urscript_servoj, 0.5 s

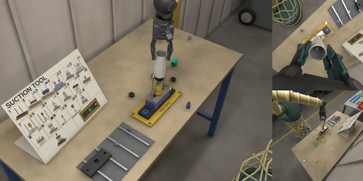R joints 135 17 43 100 -47 -61 -55, 734 -29 310, 0 0 -100, 96 29 0, 49. Torso joints 629. Base. Camera 501 951 1058, 24 -68 -69, -94 -34 1
servoj([2.3514, 0.3034, 0.7466, 1.7385, -0.8161, -1.0628, -0.9582])
rq_move(143)
set_torso([0.629])
set_base([0.000, 0.000, 0.0000])

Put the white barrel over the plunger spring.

servoj([2.3122, 0.2856, 0.7145, 1.7565, -0.8444, -0.9937, -0.9406])
rq_move(165)
set_base([0.000, 0.000, 0.0003])
